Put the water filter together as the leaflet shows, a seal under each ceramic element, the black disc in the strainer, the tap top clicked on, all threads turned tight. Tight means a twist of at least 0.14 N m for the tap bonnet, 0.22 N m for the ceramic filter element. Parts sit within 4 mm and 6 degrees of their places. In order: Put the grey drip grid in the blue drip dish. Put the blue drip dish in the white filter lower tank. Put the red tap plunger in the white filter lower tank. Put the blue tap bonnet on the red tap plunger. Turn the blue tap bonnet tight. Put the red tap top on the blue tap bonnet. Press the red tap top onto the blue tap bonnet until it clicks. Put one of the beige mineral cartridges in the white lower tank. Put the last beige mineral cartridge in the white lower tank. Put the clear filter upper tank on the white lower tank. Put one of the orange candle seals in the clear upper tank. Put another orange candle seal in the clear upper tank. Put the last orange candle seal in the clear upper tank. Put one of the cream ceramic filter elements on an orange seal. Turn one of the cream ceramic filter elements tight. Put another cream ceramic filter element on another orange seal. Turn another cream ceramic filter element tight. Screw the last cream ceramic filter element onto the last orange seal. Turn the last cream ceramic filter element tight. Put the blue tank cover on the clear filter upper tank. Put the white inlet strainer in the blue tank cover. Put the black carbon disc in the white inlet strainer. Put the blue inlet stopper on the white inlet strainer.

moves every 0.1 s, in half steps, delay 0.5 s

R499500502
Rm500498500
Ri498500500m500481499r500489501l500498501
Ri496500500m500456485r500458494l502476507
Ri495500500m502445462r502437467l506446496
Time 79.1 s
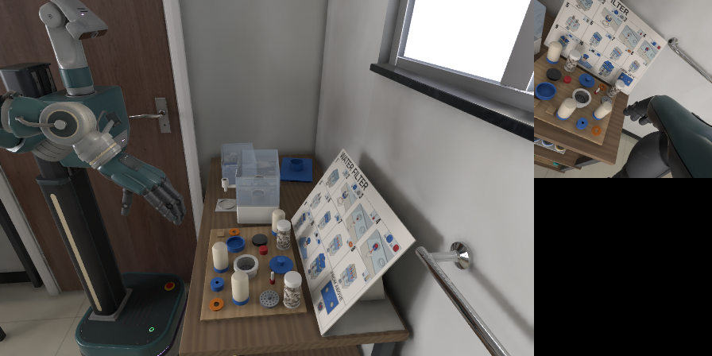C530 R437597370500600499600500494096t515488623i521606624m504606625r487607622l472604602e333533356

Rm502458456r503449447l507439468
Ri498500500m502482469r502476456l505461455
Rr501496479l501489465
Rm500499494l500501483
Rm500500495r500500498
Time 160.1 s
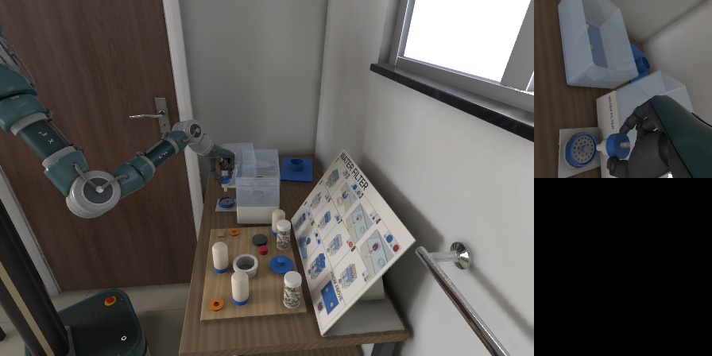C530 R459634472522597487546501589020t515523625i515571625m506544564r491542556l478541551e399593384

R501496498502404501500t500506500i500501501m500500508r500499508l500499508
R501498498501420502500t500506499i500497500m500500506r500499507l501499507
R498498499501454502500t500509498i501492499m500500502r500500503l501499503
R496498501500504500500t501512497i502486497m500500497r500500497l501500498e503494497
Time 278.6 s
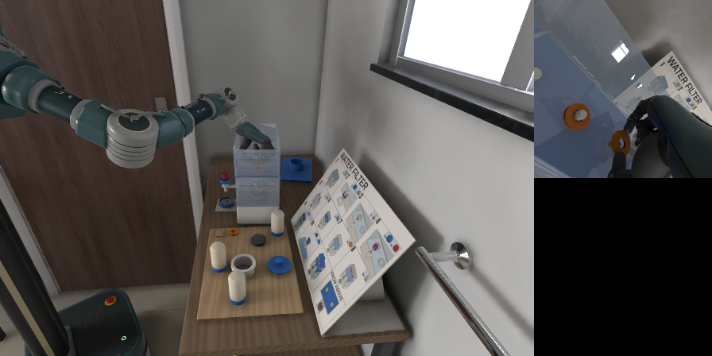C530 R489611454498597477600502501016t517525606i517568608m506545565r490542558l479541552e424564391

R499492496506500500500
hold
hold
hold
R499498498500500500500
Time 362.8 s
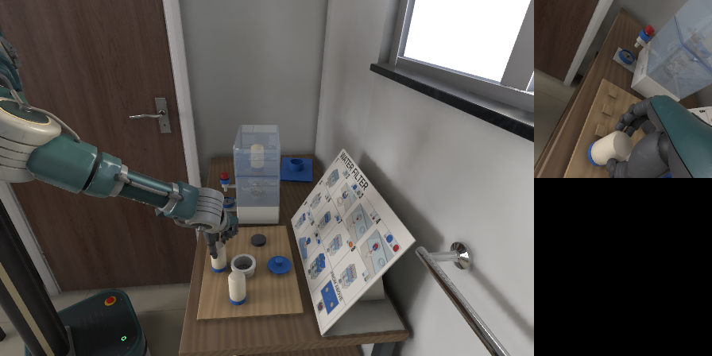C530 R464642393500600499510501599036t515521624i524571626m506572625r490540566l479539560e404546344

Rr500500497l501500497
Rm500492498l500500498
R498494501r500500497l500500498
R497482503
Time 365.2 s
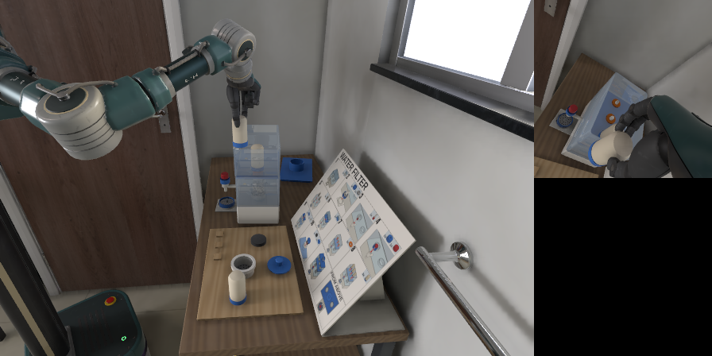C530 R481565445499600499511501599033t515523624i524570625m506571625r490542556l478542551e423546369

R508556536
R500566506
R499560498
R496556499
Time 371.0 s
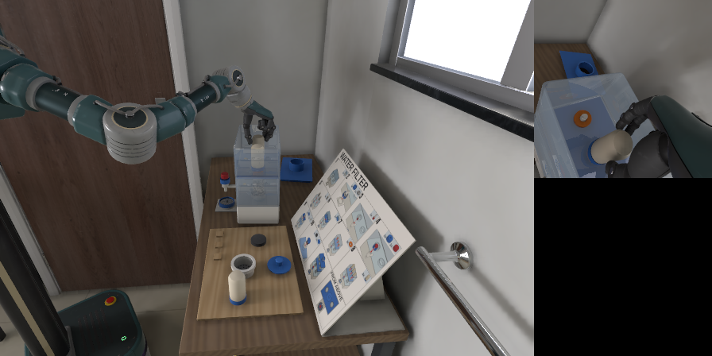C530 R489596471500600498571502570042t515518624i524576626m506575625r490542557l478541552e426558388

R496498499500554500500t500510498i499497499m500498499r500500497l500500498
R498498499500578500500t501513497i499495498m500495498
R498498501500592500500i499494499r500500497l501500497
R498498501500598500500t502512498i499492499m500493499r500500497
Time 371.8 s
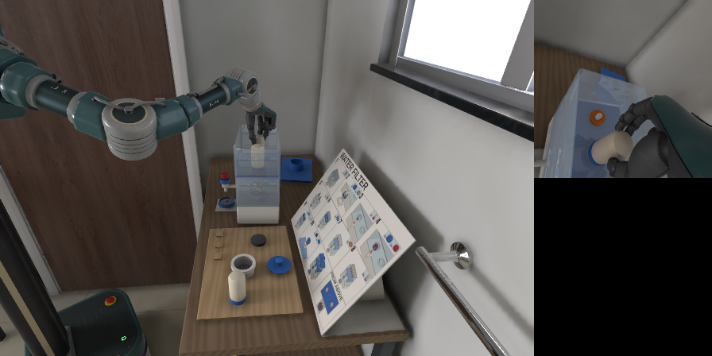C530 R489596471500600499563501578034t515523624i524572625m506572625r490541563l479539558e426558387

R498498499498612499500t501513497i499494498r500501497l500501498
R498498499498588499500
R496498499498548499500t501507499i500497500m500497500r500500499l500500499
R496496499498496499500t501501500i500500501m500499500r500499501l500499501
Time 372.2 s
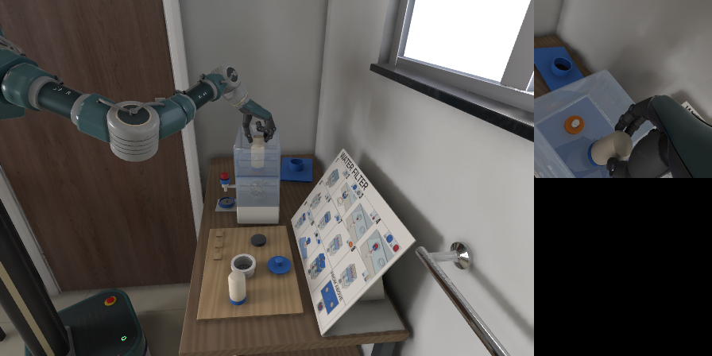C530 R489596471500600500600500500034t515522624i524570626m506571625r490540560l479540554e426562398

R496498499499448502500t501499500i500501500m500501500
R496498499499408502500t501498500i500501500r500500501e502496413
R496500501500386500500t500498500i500502500m500502500
R496500501500380500500t500498500i500503500m500503500
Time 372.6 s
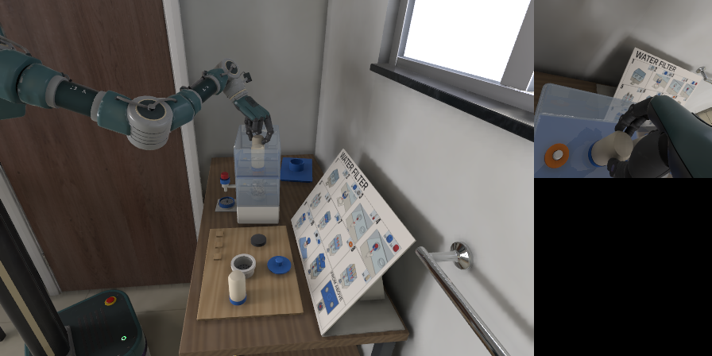C530 R490596472501600500582499442034t514522624i524570625m506571625r490541557l479541552e426562415

R496500501500384500500t499498500m500502500
R495498503502392501500i500503500r500500501l500500501e499478446
R496498501502400501500t500499500m500501500r500500503l500500502
R498496501502406501500i500501500r500500504
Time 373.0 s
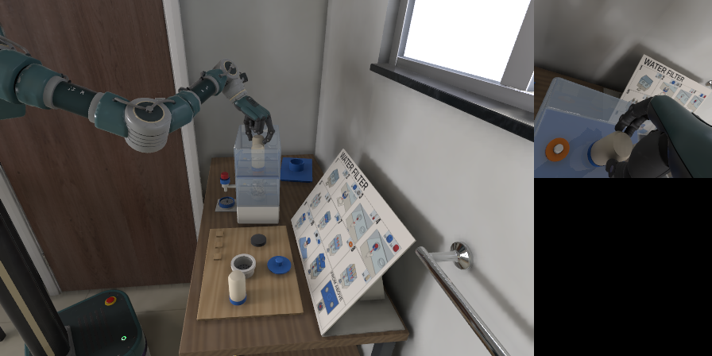C530 R490596471500600499599500484038t516520624i524572626m506572625r491540558l478540554e426562400

R498498501502410501500t500503500i500496500m500498500r499500506l501499505
R498496501504422501500t500506500i500494500m500495500
R496496501504442501500i500494500
R496498501502484501500t500501500i500498500m501500500r500500501
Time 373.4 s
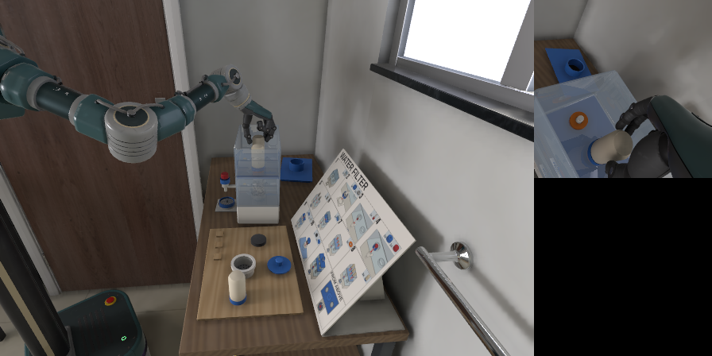C530 R489596471500600498574501568043t515518624i524576626m506575625r491540560l478540554e426558388

R496498501500526500500t500506499i499497499m500499499l500501500
R496498499498560499500t500511498i499495499m500497499r500500497l500500498
R498498499498582499500t502514497i499494498m500495498l501500497
R498498501501592498500t502512497r500500497l501500497
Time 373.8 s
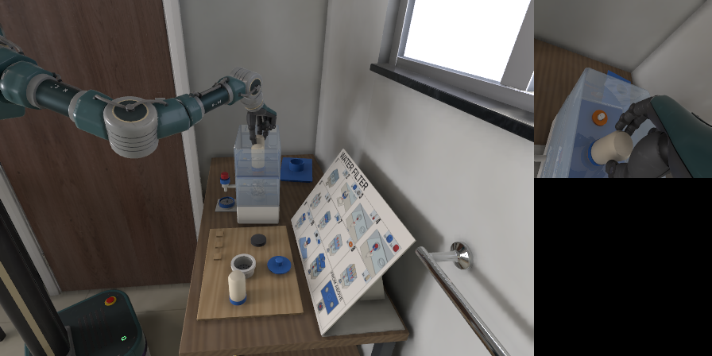C530 R489596471500600499527501596036t515521625i524571626m506572625r490540566l479539559e427557391

R498498501501596498500t502512497i499492498m500493498r500500497l501501497
R498498501500602500500
R500498500500610500500t502512498r500500497l500500498
R498498499501618498500r500501497l500500498
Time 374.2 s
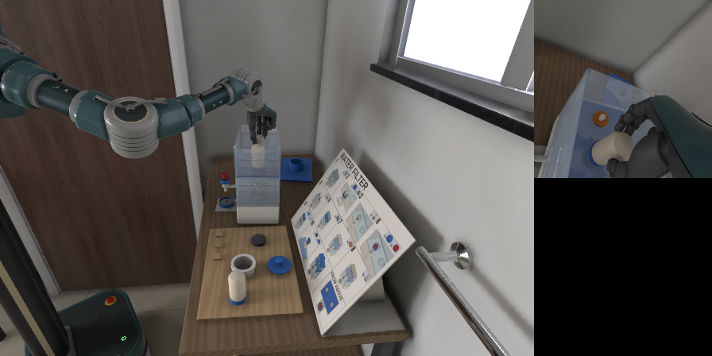C530 R489596471500600498552502585034t514522624i524571626m506572625r490540564l479539558e426558388

R498496499499622498500
R498496501498608499500m499494499r500501497l500501498
R496496501498586499500
R496496499498556499500
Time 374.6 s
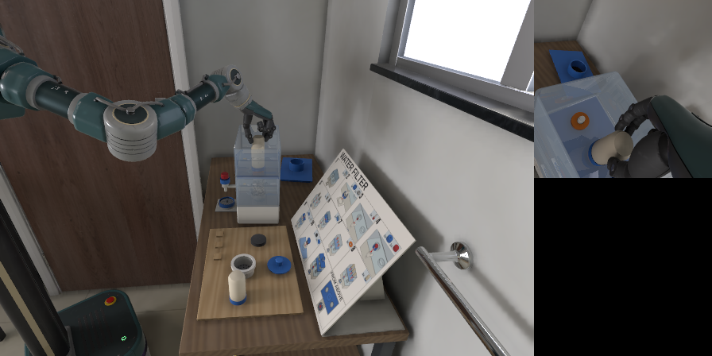C530 R489596471500600499598500520033t515523624i524570625m507571625r490540561l479540555e426560394

Rt502514497i499493499r500501499l500501499
R496498499500506500500
hold
Rr499501499
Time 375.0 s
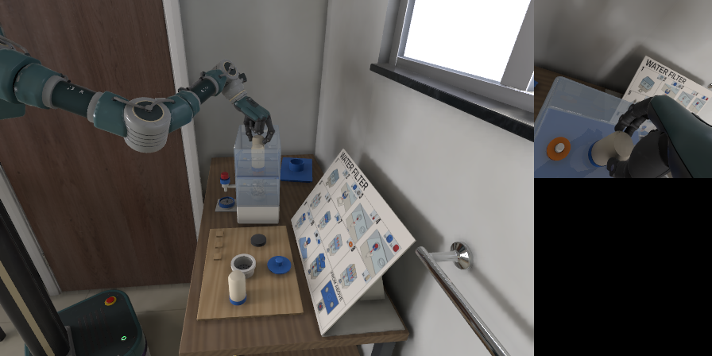C530 R490596471501600500584499446033t514522624i524570625m506571625r490541557l479540552e426562414

R496498501498490501500t501507499i499496499m500497499r500501500e505490491
R496496501498470501500t499500500i500500499m500499500r500499500
R496496501500444500500t500499500i500501500m500501500r500499500
R496498501502420501500t499498500i500501500m500502500
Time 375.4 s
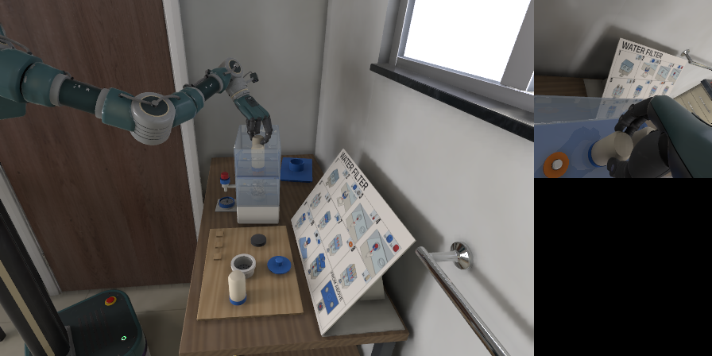C530 R490596471501600500578499437033t515522624i524570626m506571625r490542556l478541551e426562417

R496498501502404501500t499498500i500502500m500503500
R496498501502398501500t499497500i500502500m500503500
R496498501500398500500i500503500
R496500501500400500500i500503500r500500502l500499502e495484438
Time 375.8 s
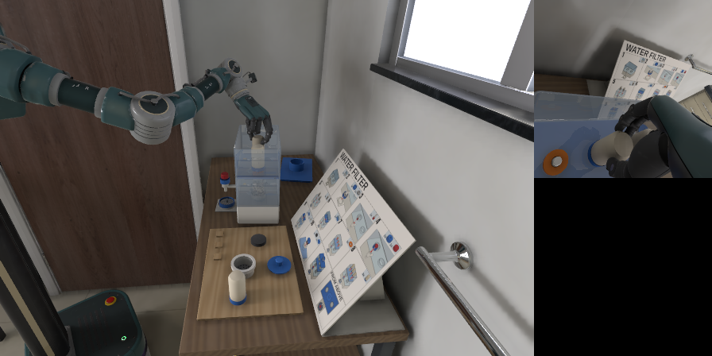C530 R490596471500600498586499449035t515521625i524571625m506571625r490542556l478541551e427561411

R498498501502402501500r500499506l500499503
R498498499502406501500t501500500l501497504
R498496499504410501500r500499503l501499505
R498498501502414501500m501500500r500500502
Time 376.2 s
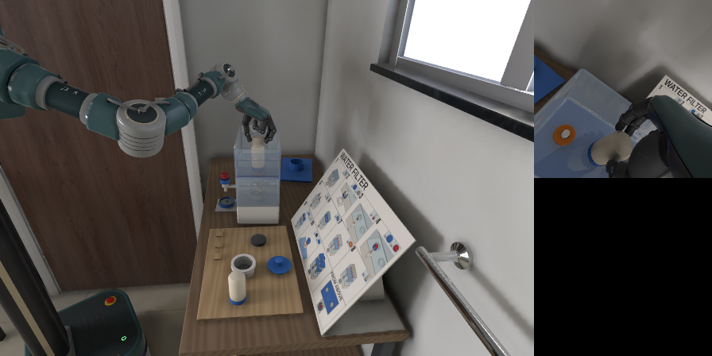C530 R489596471500600498599500516041t514518625i524573625m506575625r490541556l478541551e426561393

R498496501502424501500t500506500i500495500m501495500r500500504l500500504
R496498501502438501500
R496498501502470501500i500495500m500495500
R496498501500512500500t500503499i500500499m500499499
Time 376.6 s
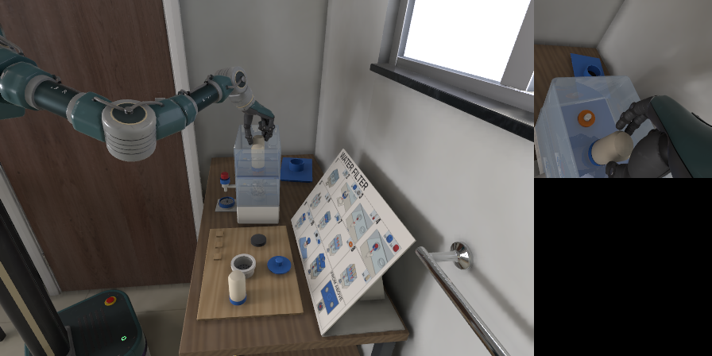C530 R489596471500600498559502581043t515518624i524576625m506575625r490540562l479539556e426558388

R498498499500548500500t500508498i499498499m500498499r500500498l501501498
R498500499500574500500t500513497i499496499m500496498r500500497
R498498501501588498500t501509499i499497500m499496499l501500497
R497498503501592498500t501509499i500496500m499495499r500500497l501500497
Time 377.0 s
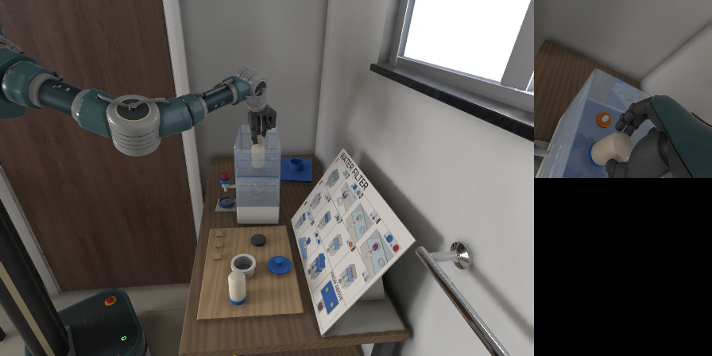C530 R489596471500600499520501598036t516520625i524571625m507571626r490540566l478539560e427557393

R498498501500596500500t501510498m499494498r500500497
R498500501500606500500t501511498i500495499m500493498l500500498
R499498502498614499500t501512498r500500497l500500498
R498498501498618499500i499495499l500500498
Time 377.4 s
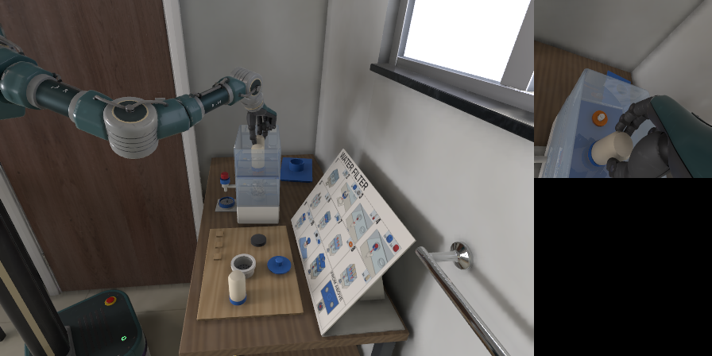C530 R489596471500600499556501583034t515522624i524571625m507572625r490540564l479540558e426558387

R498498501498616499500r500501497l500501498
R496498499498598499500t502512497l500501498
R496498499498570499500t502509498i499497499m500495499
R496498499498518499500t501503500i500499500m500498500r500500501l500499500
